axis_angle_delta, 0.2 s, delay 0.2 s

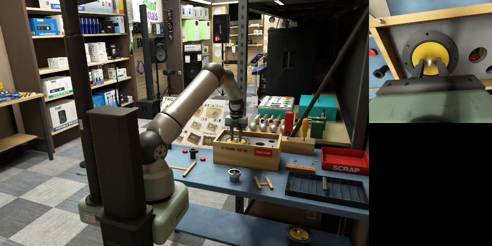R 672 -133 113, 0 0 -100, 1 -100 0, 32. Base. Camera -688 -463 655, 86 40 -31, 40 -91 -4

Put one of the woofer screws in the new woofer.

position: -0.1 0.0 0.3; rotation: 0.08 0.05 -0.99 0.2; gripper: 3.2
base: 0.0 0.0 0.0
